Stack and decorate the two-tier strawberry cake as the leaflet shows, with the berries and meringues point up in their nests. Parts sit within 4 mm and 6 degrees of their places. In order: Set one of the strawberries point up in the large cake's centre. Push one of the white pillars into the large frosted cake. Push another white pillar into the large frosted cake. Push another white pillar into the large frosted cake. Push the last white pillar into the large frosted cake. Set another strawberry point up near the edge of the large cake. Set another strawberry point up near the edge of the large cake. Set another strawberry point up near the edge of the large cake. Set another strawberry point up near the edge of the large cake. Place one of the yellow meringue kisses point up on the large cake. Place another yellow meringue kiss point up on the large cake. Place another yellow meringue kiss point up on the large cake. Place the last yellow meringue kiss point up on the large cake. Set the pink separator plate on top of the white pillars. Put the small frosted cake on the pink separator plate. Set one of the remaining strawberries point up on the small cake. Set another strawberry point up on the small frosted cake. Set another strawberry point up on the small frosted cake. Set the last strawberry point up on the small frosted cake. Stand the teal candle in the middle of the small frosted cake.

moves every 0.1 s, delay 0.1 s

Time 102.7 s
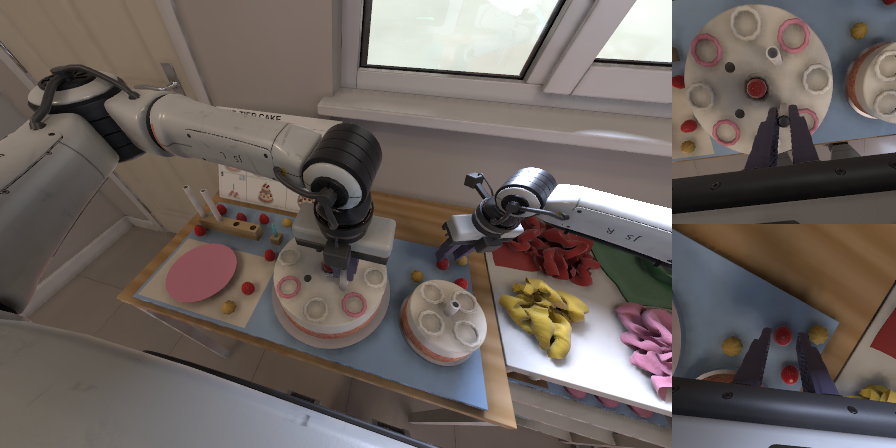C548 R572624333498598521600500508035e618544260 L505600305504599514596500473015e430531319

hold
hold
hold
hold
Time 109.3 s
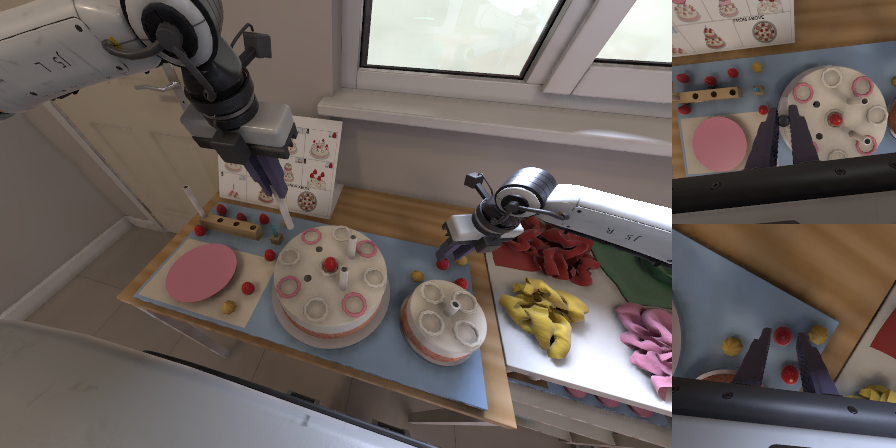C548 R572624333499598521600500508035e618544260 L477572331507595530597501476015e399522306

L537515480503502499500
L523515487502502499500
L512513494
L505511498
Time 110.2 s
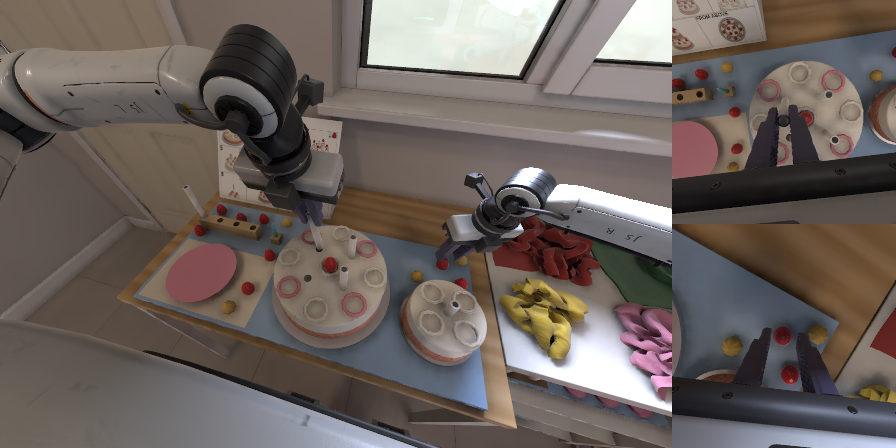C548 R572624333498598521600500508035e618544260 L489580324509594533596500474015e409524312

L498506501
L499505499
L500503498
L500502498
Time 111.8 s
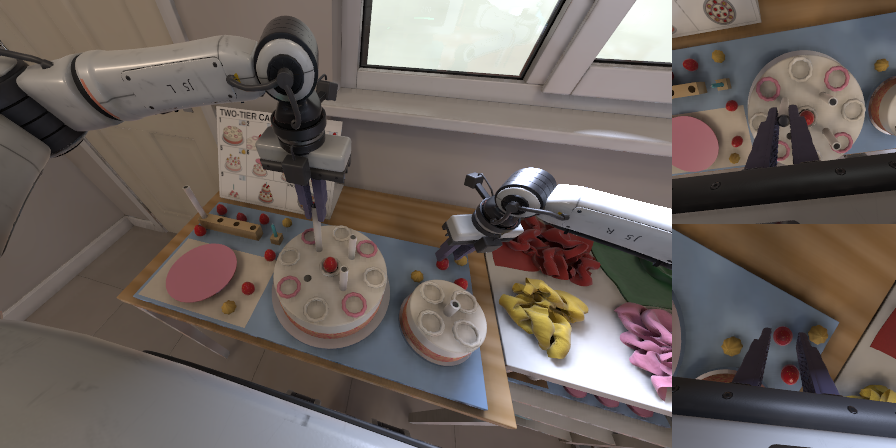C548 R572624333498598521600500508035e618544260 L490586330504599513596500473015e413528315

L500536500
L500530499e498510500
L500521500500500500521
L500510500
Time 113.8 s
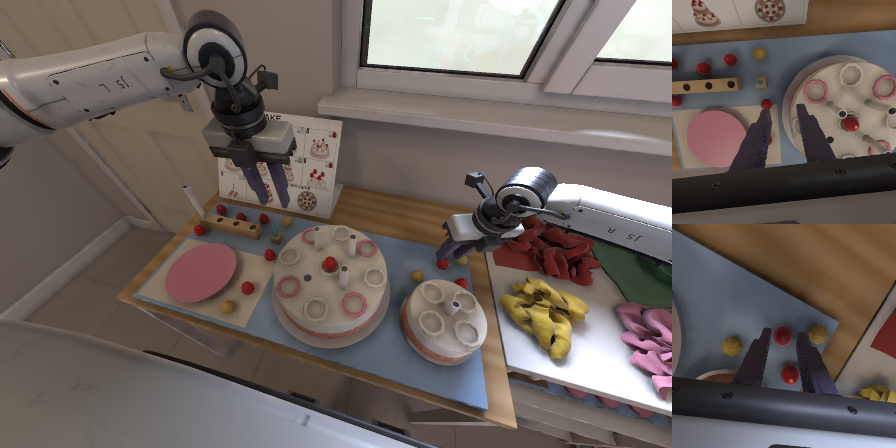C548 R572624333498598521600500508035e618543260 L463583342502599513599500484036e392529302

L450501522501495500500
L450502521501494501500
L451503521500494501500
L451505522500494501500
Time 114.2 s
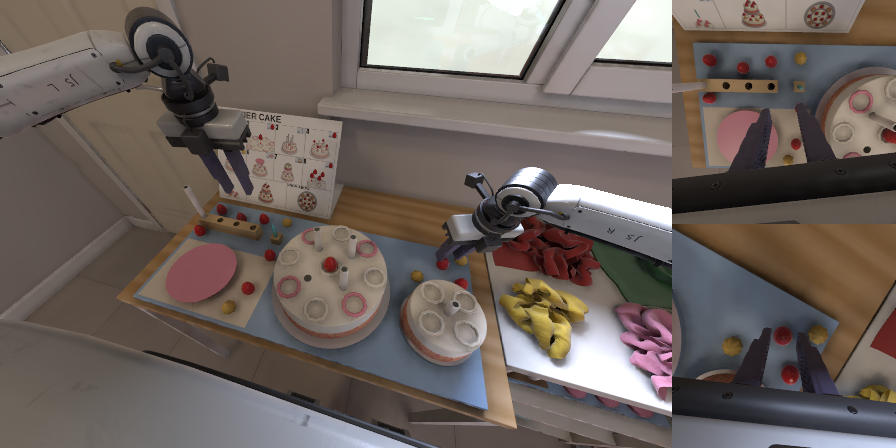C548 R572624333498598521600500508035e618544260 L441583352501599513600500492036e383531294

L451506522500494501500
L451507522501494500500
L451508522501495500500
L451510521501495501500
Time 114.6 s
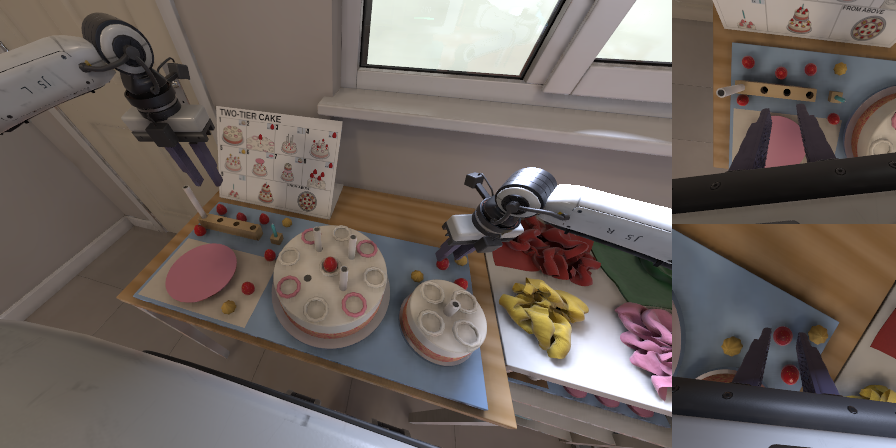C548 R572624333498598521600500508035e618543260 L419586361500599513600499501036e379533289

L454512520500495501500
L465512516500496501500
L478511511501497500500
L490510505
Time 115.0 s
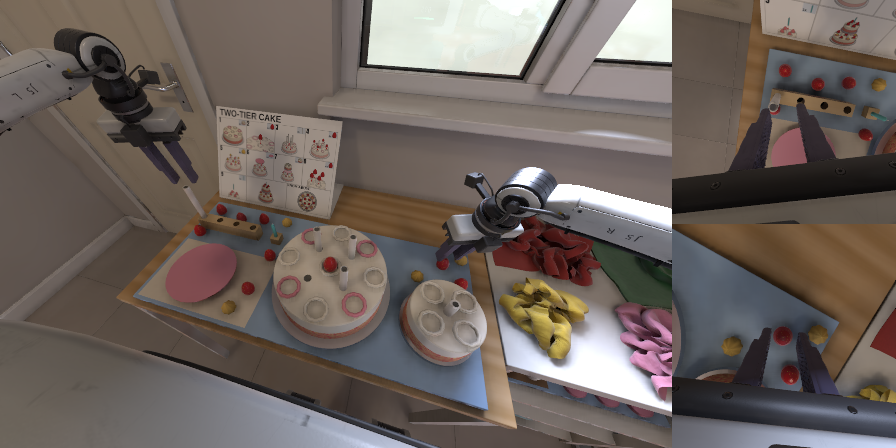C548 R572624332498598521600500508035e618543260 L402591369499599513600500507036e379534289

L497509501
L500506500
hold
hold
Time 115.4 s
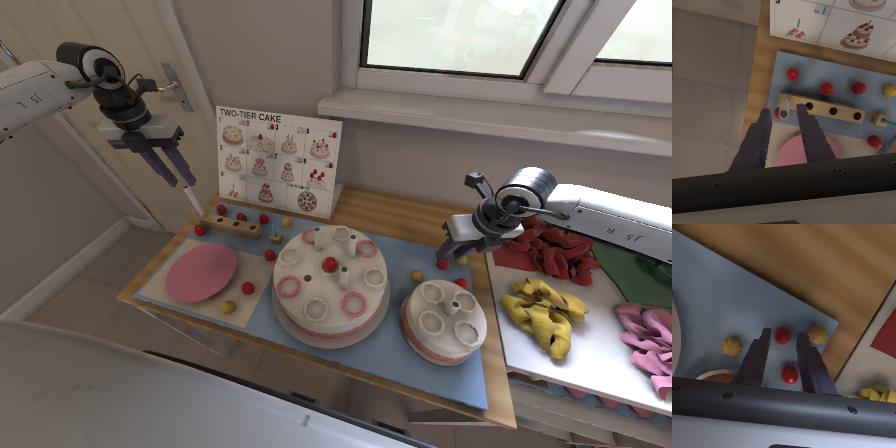C548 R572624333498598521600500508035e618544260 L400594370499599514600500508036e378535289

hold
L500514500500500501489e500499498
L500527499
L500524499
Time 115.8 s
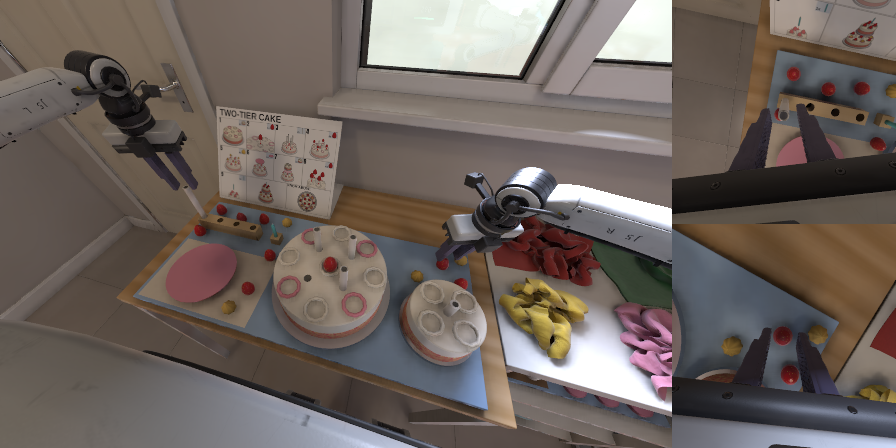C548 R572624333498598521600500508035e618544260 L400600369498599514600501508036e378535288

L500513500
L500505500
hold
L500500500
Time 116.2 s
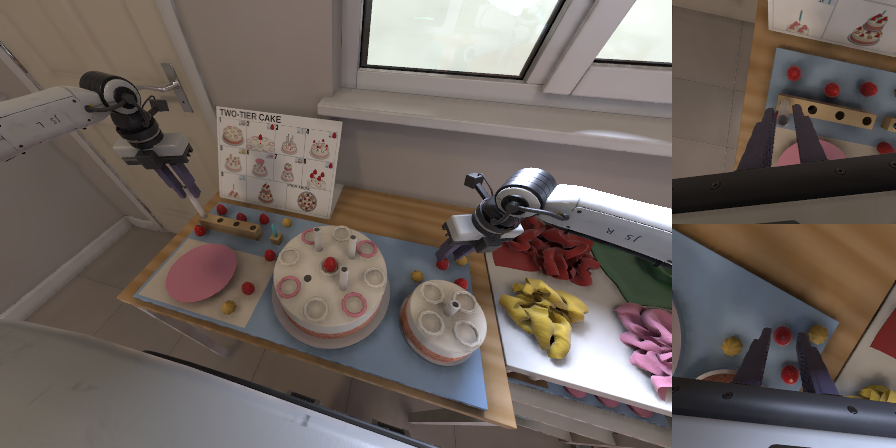C548 R572624333498598521600500508035e618544260 L400604369498599514600501508025e378536288

L500500500500500500475
hold
L500500500
hold
L500499500
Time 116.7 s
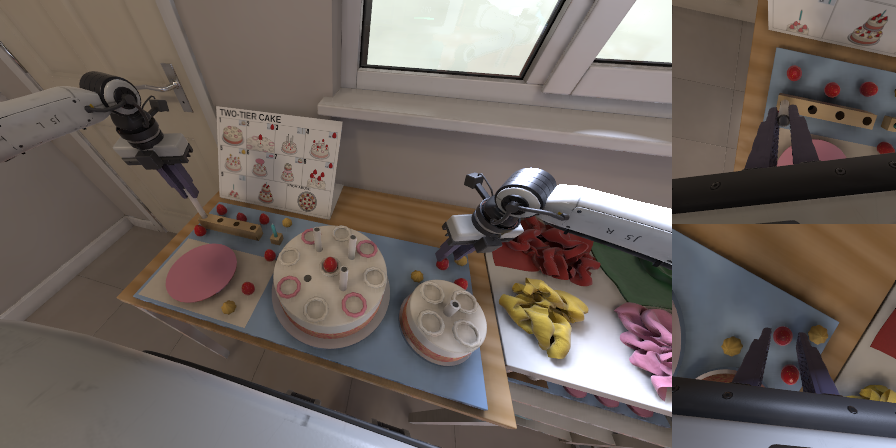C548 R572624333498598521600500508035e618544260 L400604369498599514600501508015e378536288

L500496500
L500491500
L500485500
L500480501
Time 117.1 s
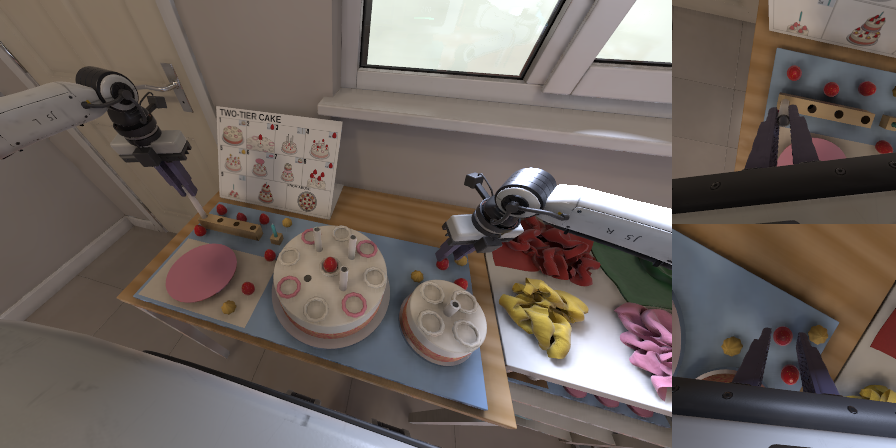C548 R572624333498598521600500508035e618544260 L400600369498599514600501508014e378536288

L500475500
L501472499
L504475498
L507481495
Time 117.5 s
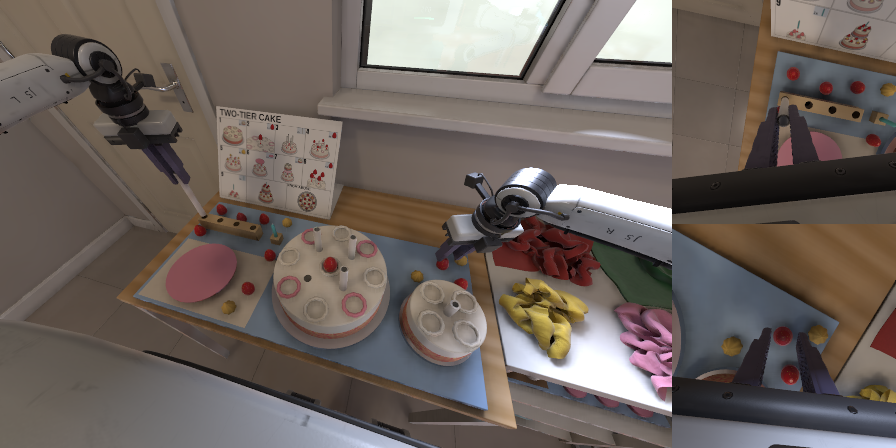C548 R572624333498598521600500508035e618544260 L400589369498599514600501508014e378533289

L512483491501501500500
L517482487
L521483484501501500500
L523485483501502500500
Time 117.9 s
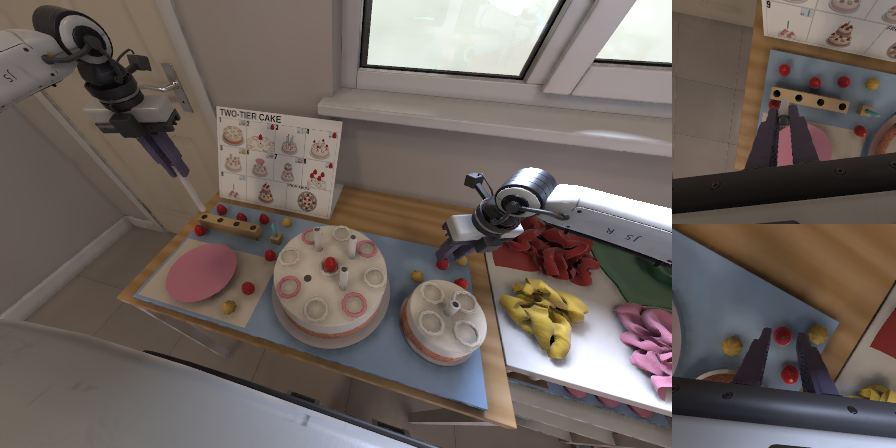C548 R572624333498598521600500508035e618544260 L407582364498599516600501507014e377532287

L523486482501502499500
L523487481501501499500
L524488481501501500500
L525488482501502500500
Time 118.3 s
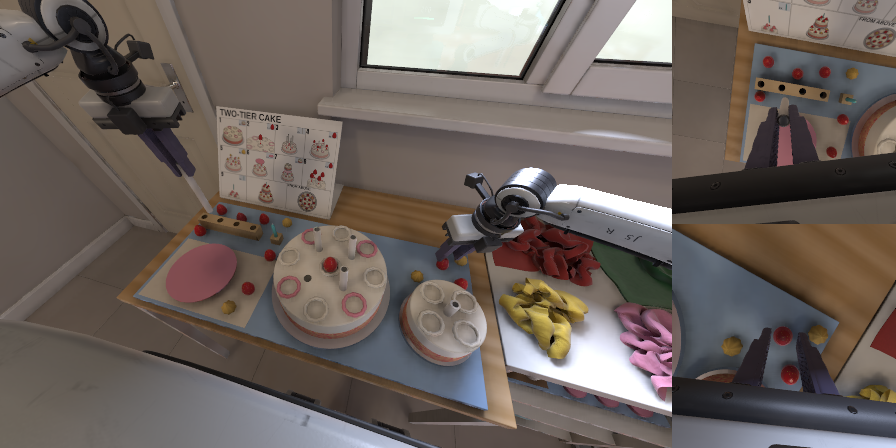C548 R572624333498598521600500508035e618544260 L418576356499598519600500504014e376531285

L525489482501502500500
L524490482502501499500
L524491481502501499500e501494500
L525492481501502500500
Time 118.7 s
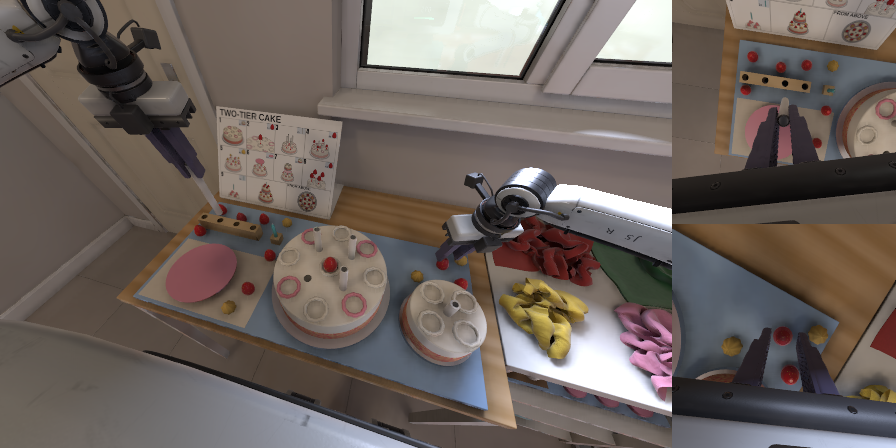C548 R572624333498598521600500508035e618544260 L428571348499598522600500502014e376530285

L525492481501502500500
L525492481501502500500
L525493481
L525493481501501499500
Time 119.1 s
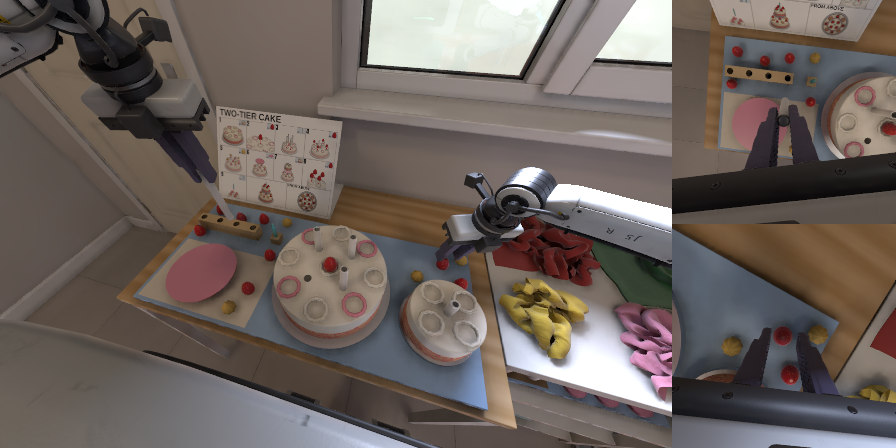C548 R572624333498598521600500508035e618544260 L440568339500597523600501500014e379528288

L526494481502502499500
L526495481502502500500
L526496481501502500500
L526496480501501500500e511489511
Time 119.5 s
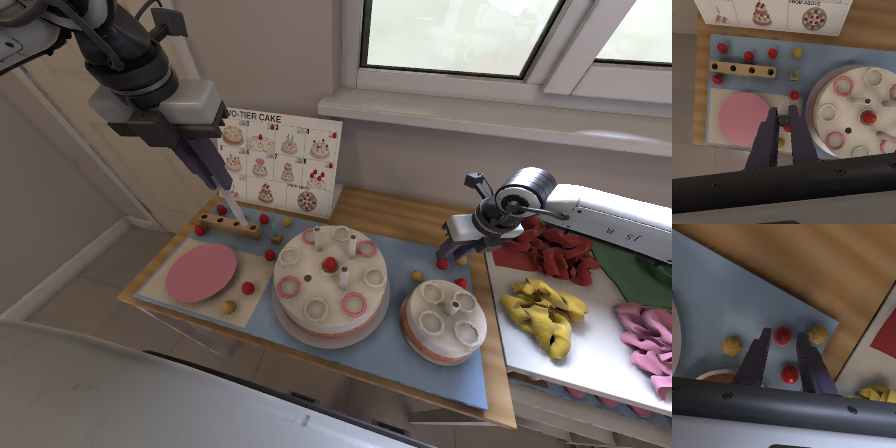C548 R572624333498598521600500508035e618544260 L451565331500596526600500497014e383525292

L525496480502501500500
L525497480502502500500
L526499481501502499500
L526500481501502499500
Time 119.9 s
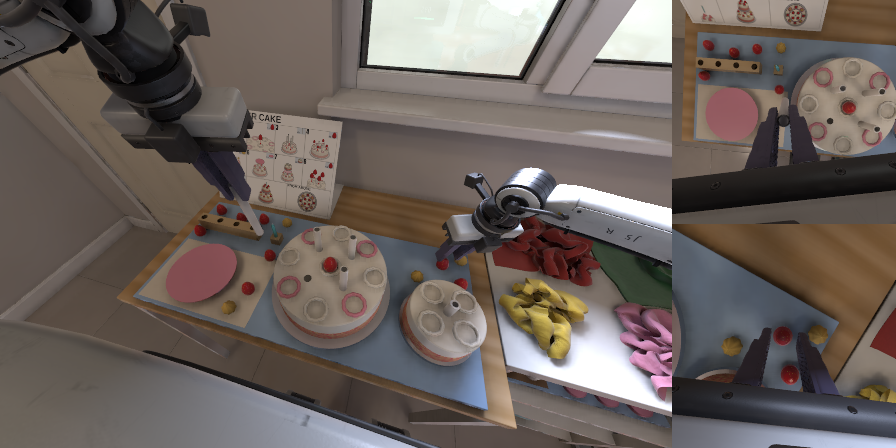C548 R572624333498598521600500508035e618544260 L462564322501596529600500495014e389520298

L526502481
L526503481502501500500
L525505481502502500500
L524507481e524489512
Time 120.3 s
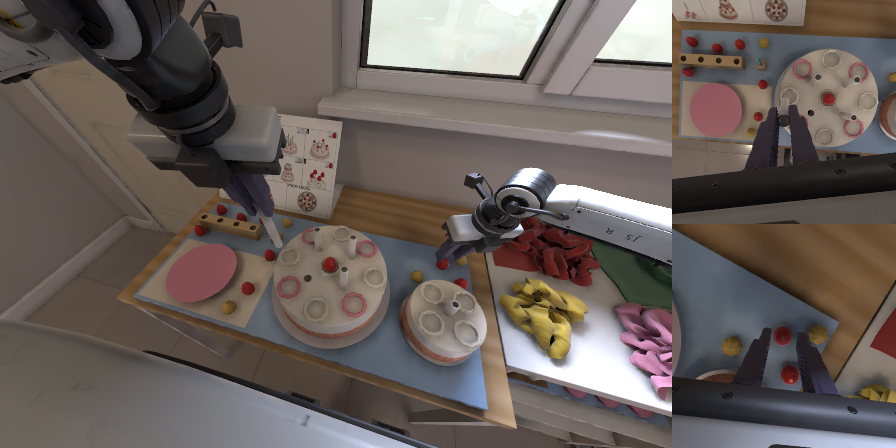C548 R572624333498598521600500508035e618544260 L473566314501595532600501493014e400516305

L523511482501502499500
L521514484
L516517488501501500500
L512518491501501500500
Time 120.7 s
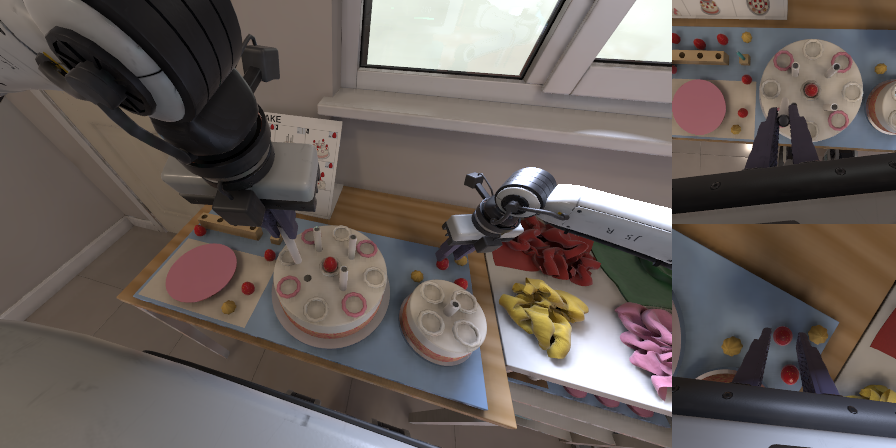C548 R572624333498598521600500508035e618544260 L482571307502594533600501491014e410514310

L508518494
L504516497
L502513499
L501510499
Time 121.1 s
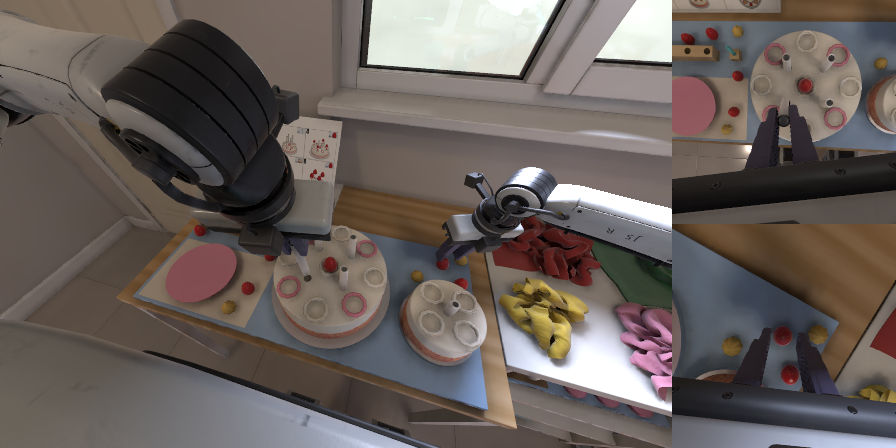C548 R572624333498598521600500508035e618544260 L485578305503594534600500491014e414516312

hold
hold
L500500500
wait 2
L500503500
L500506500
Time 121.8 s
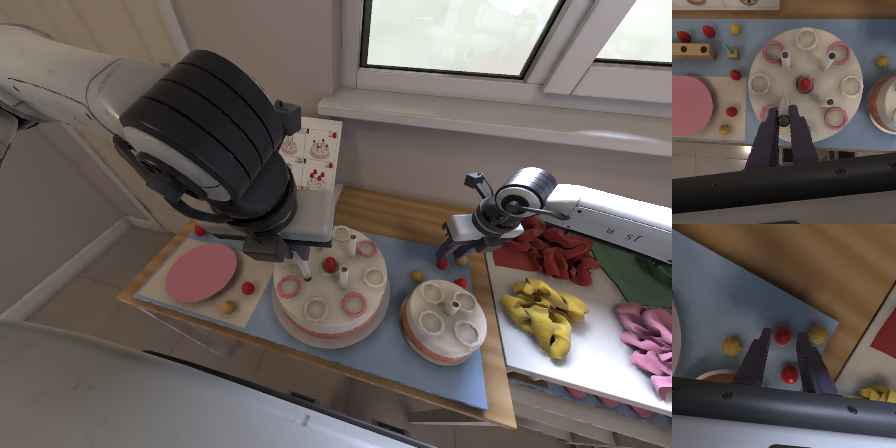C548 R572624333498598521600500508035e618544260 L485580305503594534600500491014e414517313

L500505499
L500502498
L500501498
L500502499499500500500
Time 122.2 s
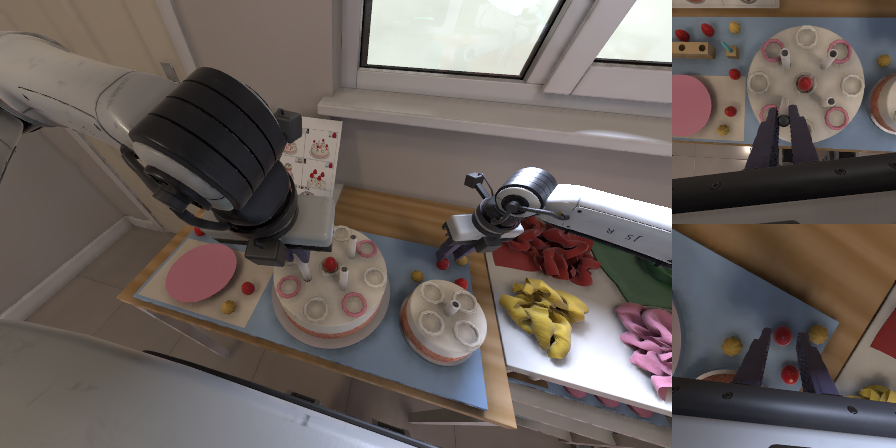C548 R572624333498598521600500508035e618544260 L485582305503594534600500491014e414518313

L500501505494500500500
L501501512489500501500
L501502515487500501500
L501503514488500501500
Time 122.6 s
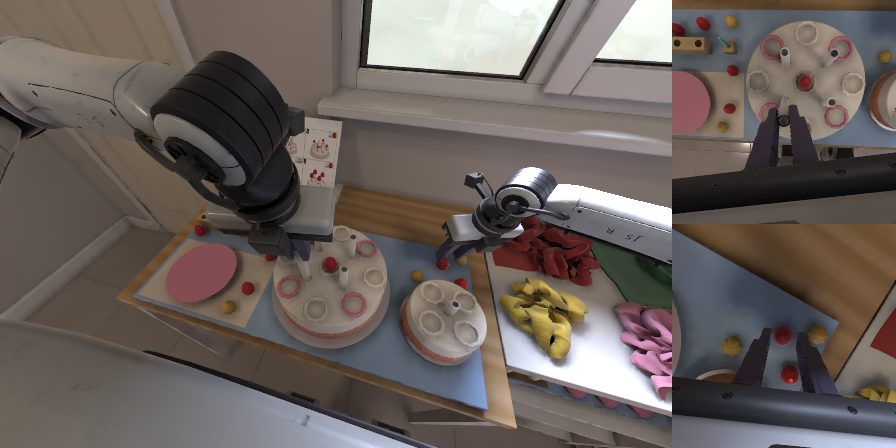C548 R572624333498598521600500508035e618544260 L485582307502597526600500491015e412520313

L501502509493500500500
Le499498499
L500500500500500500500
L500499500
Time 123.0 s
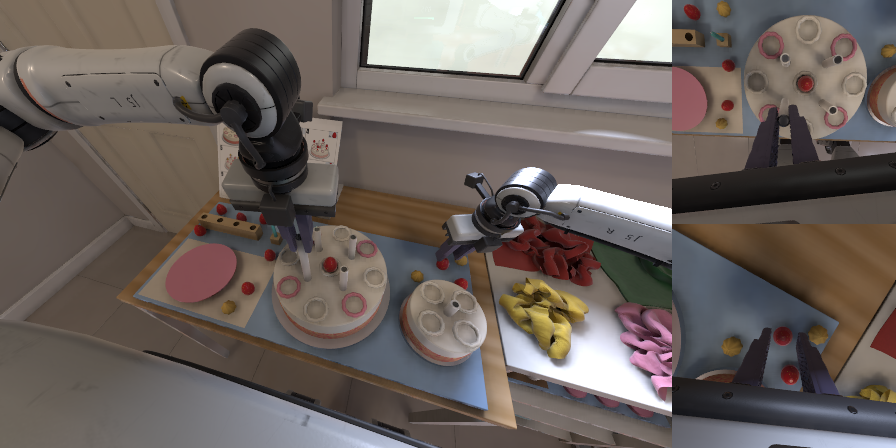C548 R572624333498598521600500508035e618544260 L485583311502599514600500491014e410522312

hold
L500502500
L500510500
R500502500 L500520500
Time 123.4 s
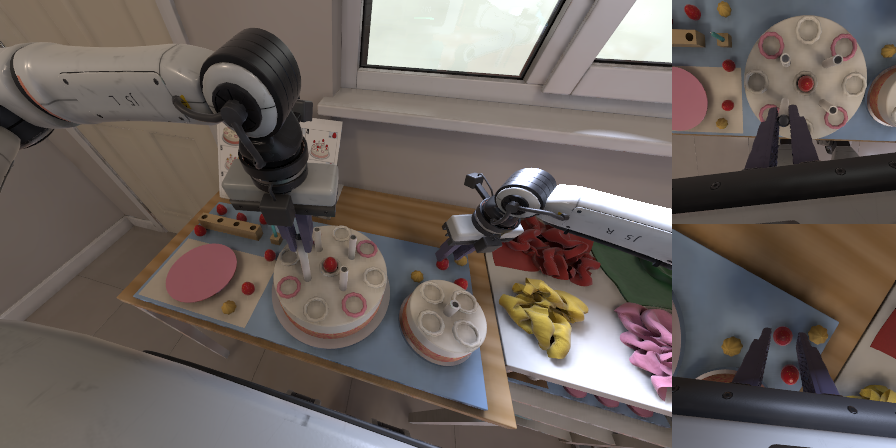C548 R572624333498598521600500508035e618544260 L485584311501599514600500491015e410523312

R500513499 L500530500
R500523498 L500535500
R500521499 L500530500
R500512500 L500521500
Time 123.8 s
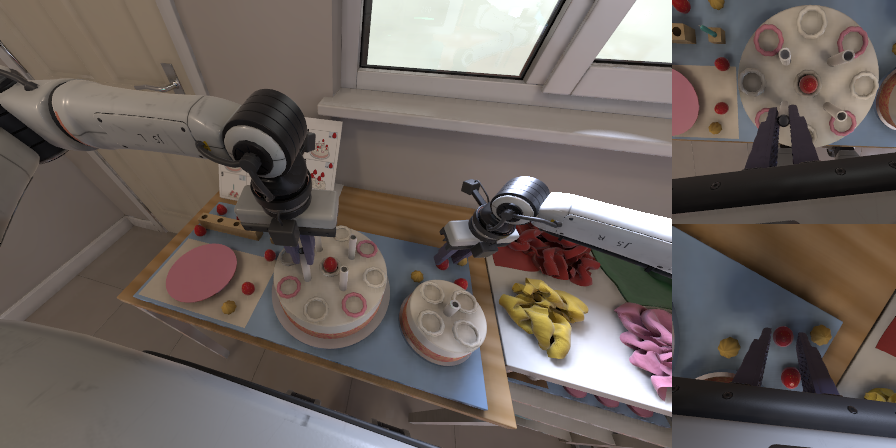C548 R572630332498598521600500508035e618546260 L485595311501599514600500491014e410529313

R499505500 L500510500
L500503500
hold
R500500500500500500491 L500500500500500500521
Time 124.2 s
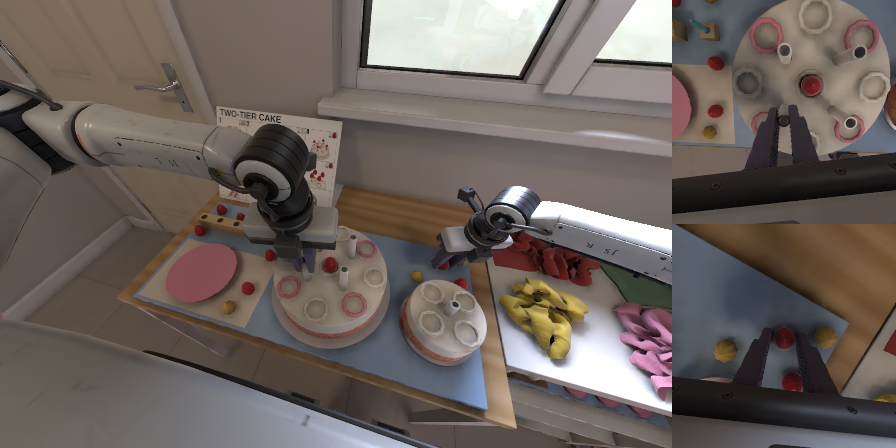C548 R572633332498598521600500508035e617548260 L485601311501599514600500491014e410532313

hold
hold
hold
hold
hold
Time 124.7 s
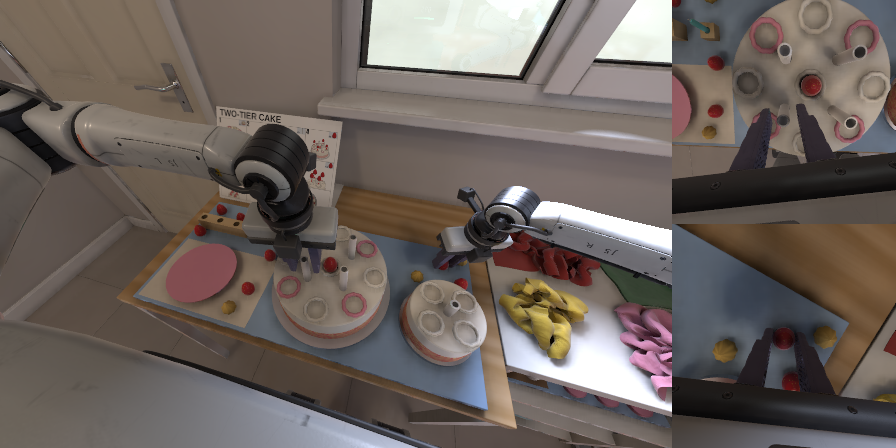C548 R572633332498598521600500508029e617548260 L485601311501599514600500491035e410532313

R500499500 L500498500
R500493500 L500490500
R500486500 L500482500
R497482500 L498479502
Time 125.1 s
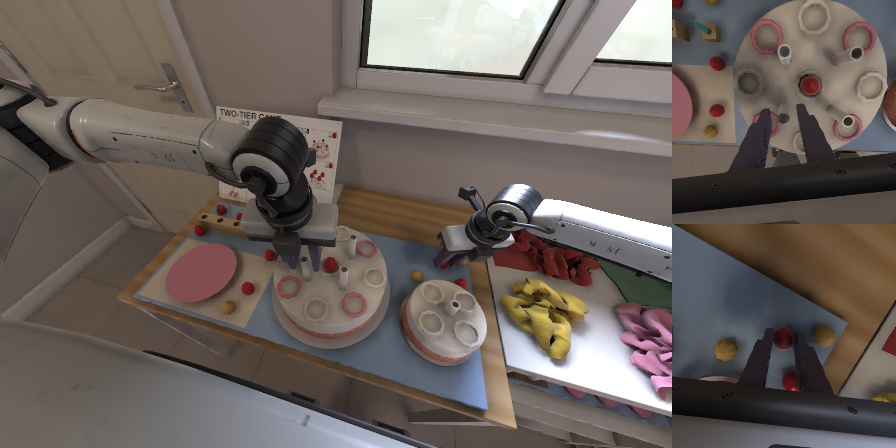C548 R572630332498598521600500508028e617546260 L485597311502599514600500491035e410530313

R492480501 L494480505500501500500
R479474503 L487483512500502500500
R465470505 L479489519500503500500
R456471507 L472498526500504500500e470501483
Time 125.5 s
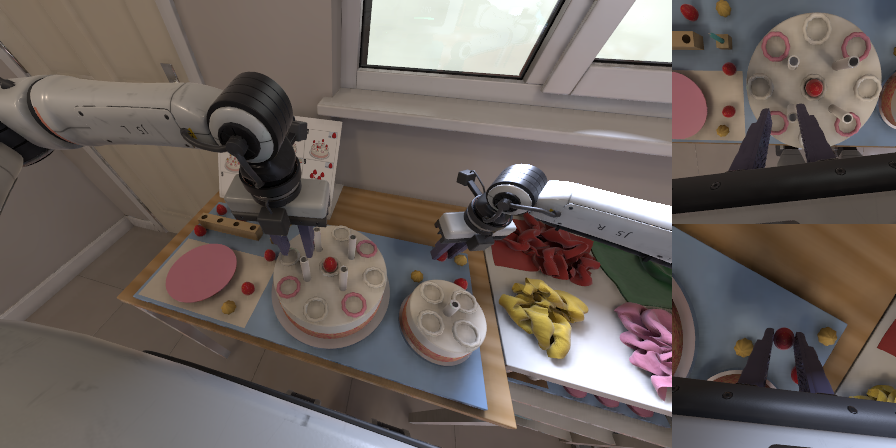C548 R563619333498598521600500508028e614542264 L480590316502599514599500488035e403528310

R452475507 L467507530500506500500
R451479507e471487526 L466514531500506500500
R450480508 L467521530500505501500
R449483507 L470527528500505501500
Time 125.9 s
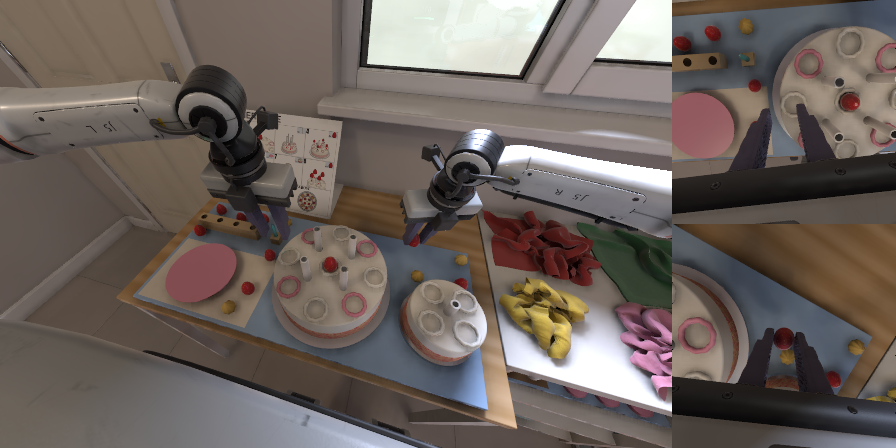C548 R542609336499598521600499508028e602537276 L465595329503599513598500480035e391531301

R449485507500500501500 L473532525501505500500
R448487507 L478538520501504500500
R447489508 L483541515
R448493508 L491540508500501500500
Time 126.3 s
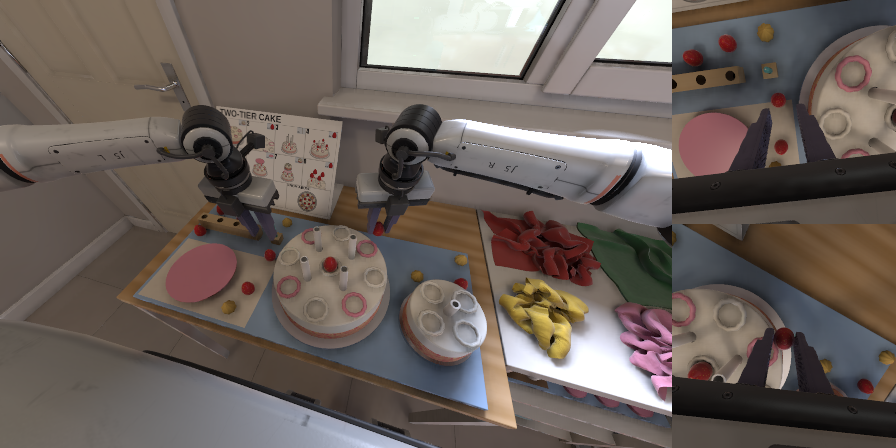C548 R519603339498598520600500508028e583534285 L456611338504599513597500474035e385538297

R452497507 L497535503
R466502505 L500527500
R482506503 L500518500501500500500
R493508501 L500509500
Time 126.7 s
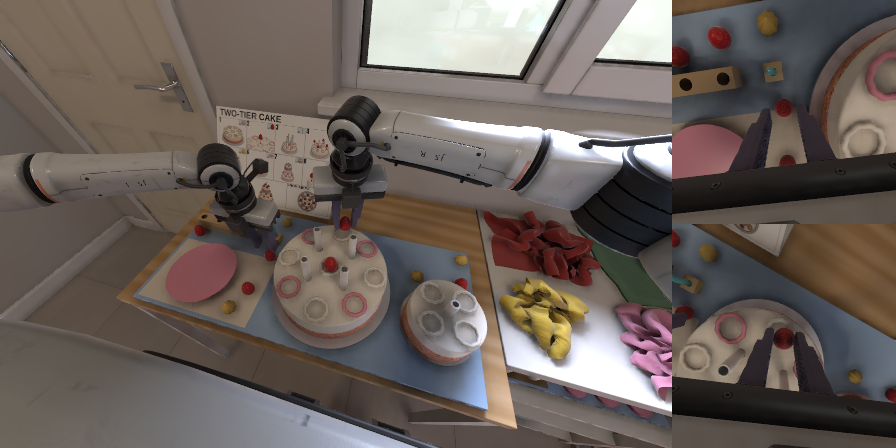C548 R504604341498598520600500508028e569535288 L455623339504599513596500474035e386542297

R498508500
hold
L500500500
hold
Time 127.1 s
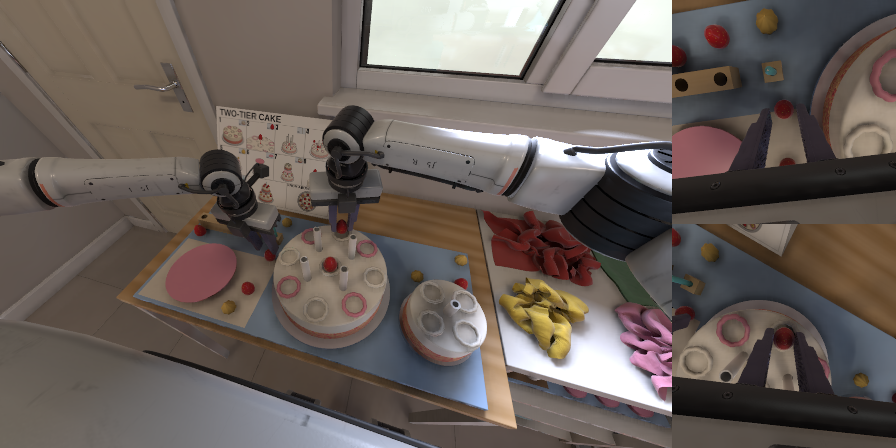C548 R504606341498598521600500508028e569536288 L455624339504599514596500474035e386542297

hold
R500505501 L500513500e502501502
R500510500 L500524500
R500511500 L500521500
R500507500 L500512500
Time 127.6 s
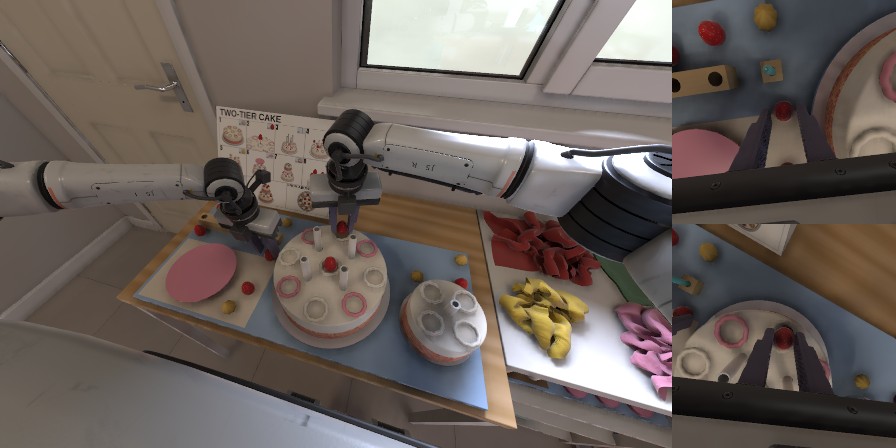C548 R504608341498598521600500508028e569537288 L455631339504599513596500474035e387544298

R500503500
L499502500
L500500500
R500500500500500500507 L500500500500500500492
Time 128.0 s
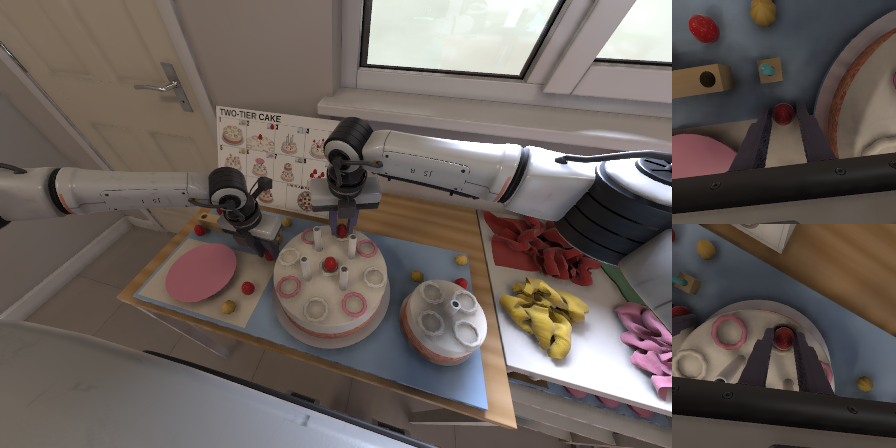C548 R504610342498598521600500508028e569538288 L454633339504599513596500474035e387544298

hold
hold
L500500500500500500495
hold
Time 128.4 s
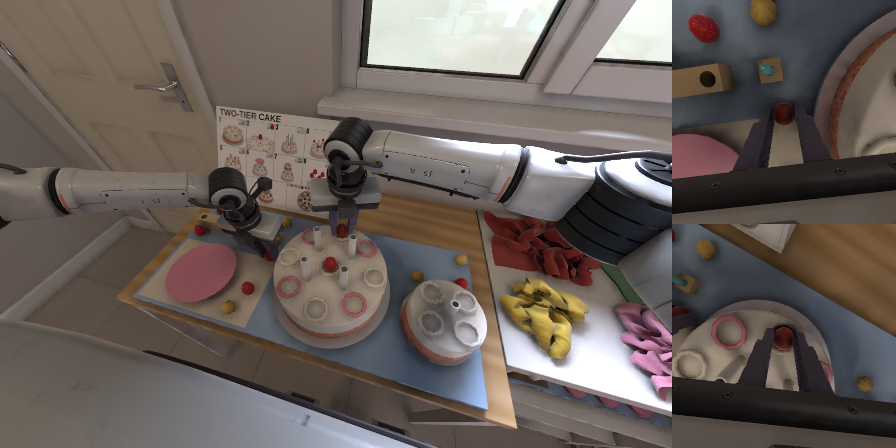C548 R504610342498598521600500508035e569538288 L454633339504599513596500474029e387544298

hold
R500495500 L500496500500500500508
R500487500 L500490500
R502482499 L500481500
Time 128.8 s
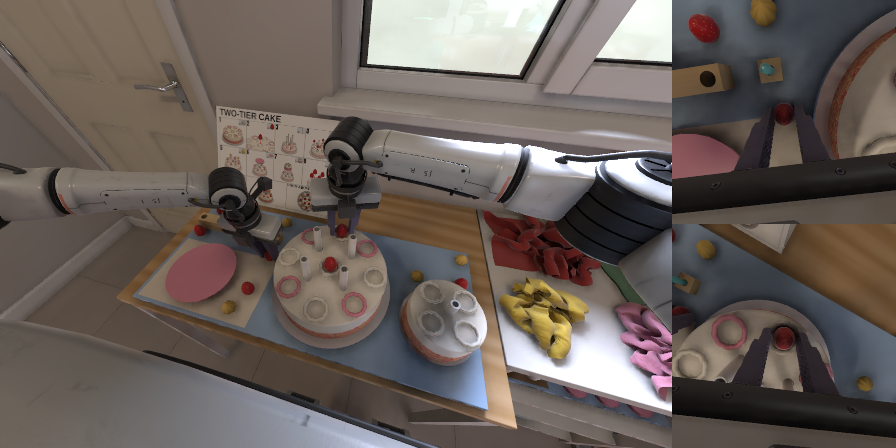C548 R504608342498598521600500508035e569536288 L455631339504599514596500474028e387544298

R507483497 L501473499
R517487494500502500500 L505464497
R530491490 L510457492
R541495487500503500500 L517456486
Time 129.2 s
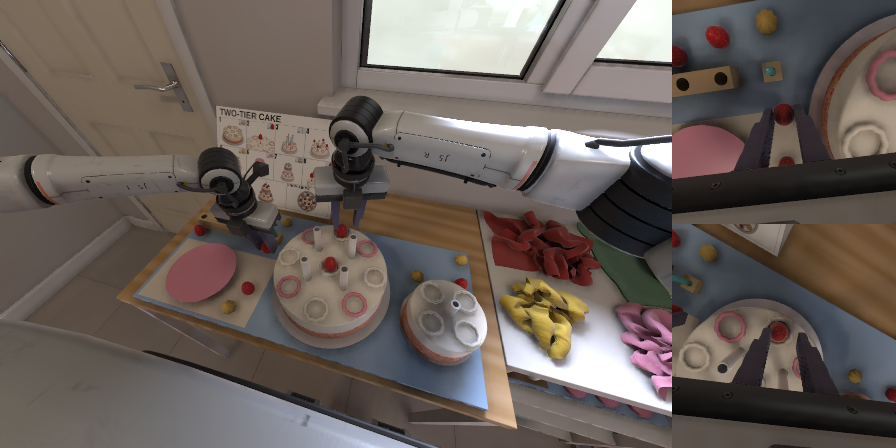C548 R509601340498598521600500507035e577533287 L456618338504599514596500474029e386539297

R547500485499503500500 L525461480
R548505484499503500500 L530472477
R548508484499503500500 L532484476e522490518
R548509484500503499500 L527494480e519491515
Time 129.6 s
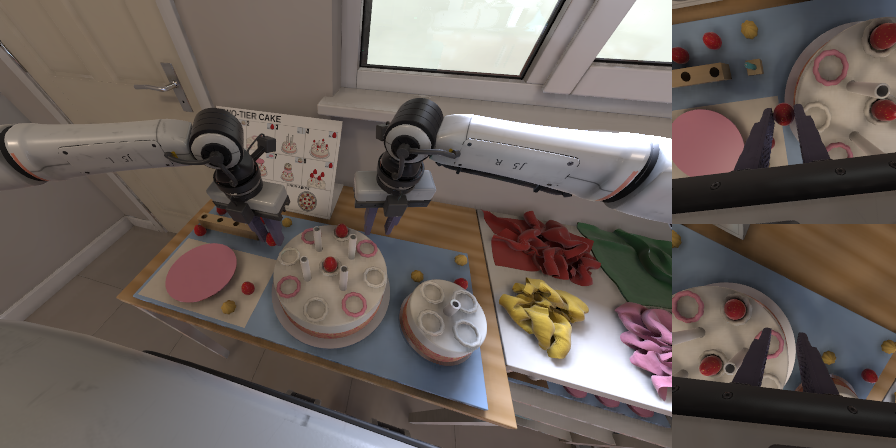C548 R529602333499598521600501502035e596533279 L467603329504599514596500474029e393535303

R547511484500503499500 L517502487e514499510
R546513484499504500500 L508507493e505503504
R546514485499503500500 L503508498
R546516485499503499500 L501506500
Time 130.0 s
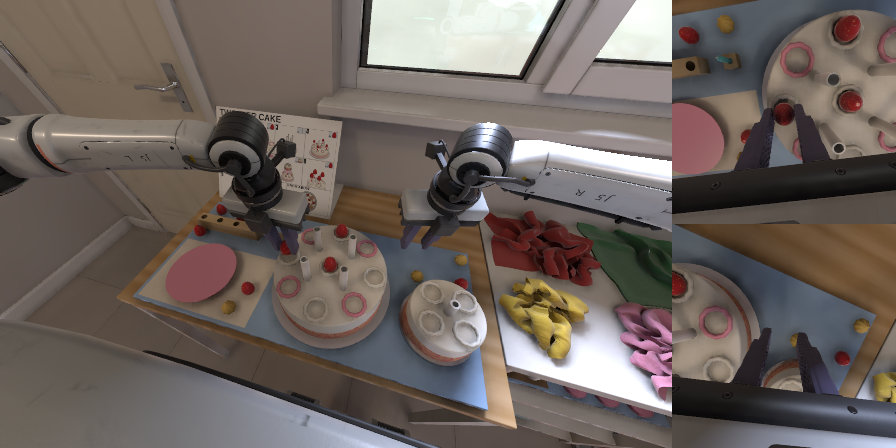C548 R550606326500598521600501497035e612536267 L473604324504599513596500474029e396534306

R546516485500503499500 L500503500
R545519485500503500500
R544522485499503500500
R536521488
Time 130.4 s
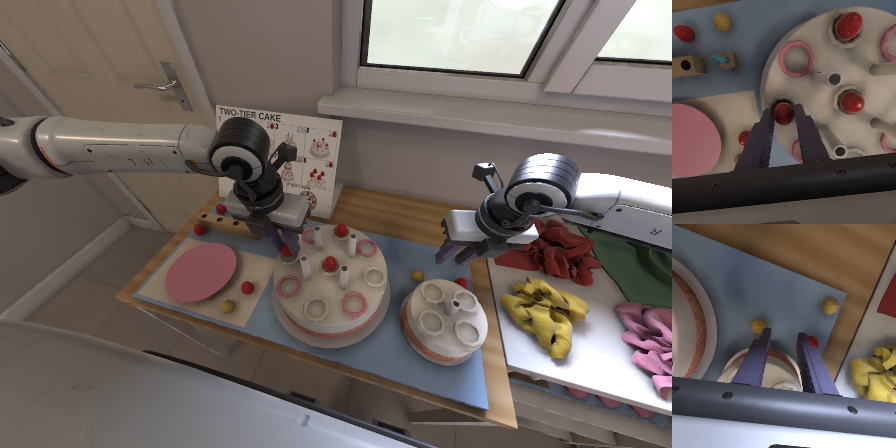C548 R570614320501598521600501493035e624539252 L474605324504599513596500474029e396534306

R523518492500502499500
R512515496
R505514498e501501498
R501509500
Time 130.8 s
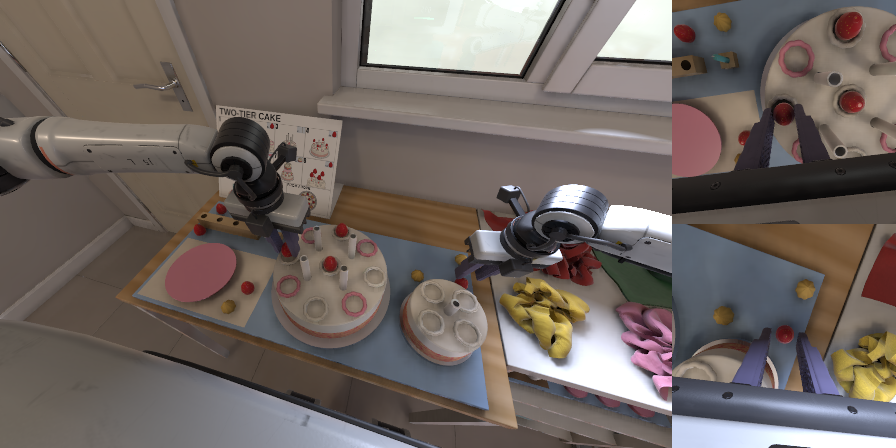C548 R579622317502598521600500491035e626541248 L474605324504599513596500474029e396534306

R500504500500500500500
hold
hold
hold
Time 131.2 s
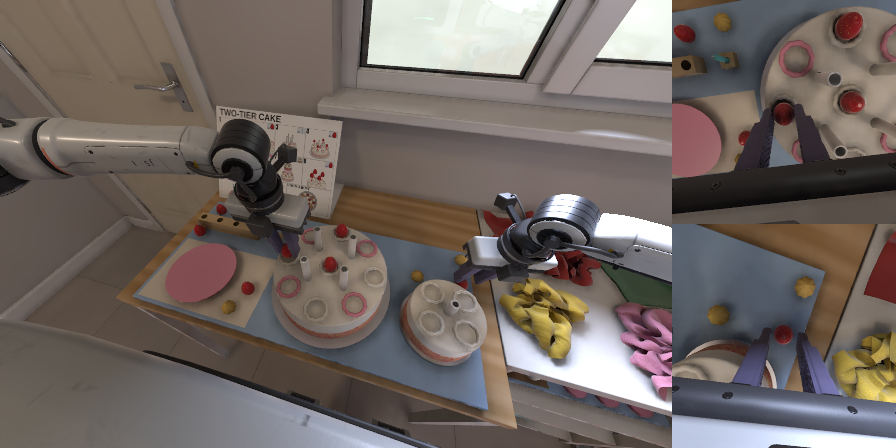C548 R579624317502598521600500491035e626542248 L474606324504599513596500474029e396535306

R500512501 L499505501
R500523501 L498510501
R500521500 L499510501
R500512500 L500506500
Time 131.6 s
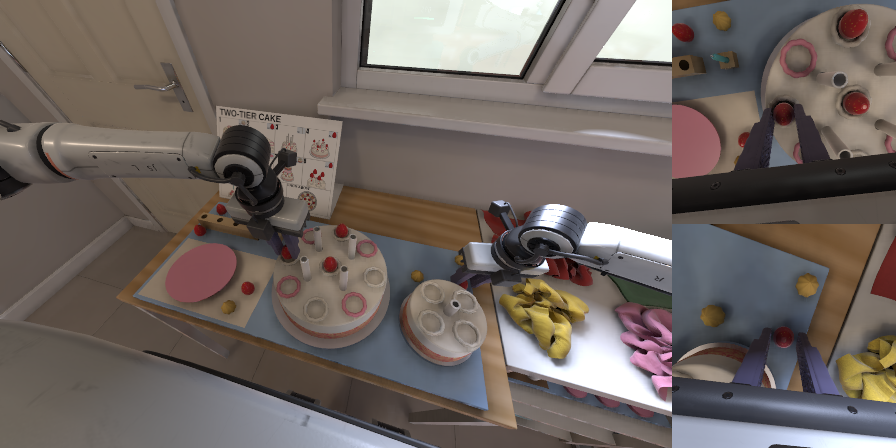C548 R579630317502598520600500491035e625544248 L473608324504599513596500474029e396535306

R500505499 L500503500
hold
R500500500
R500500500500500500491 L500500500500500500510
L500500500500500500507
hold
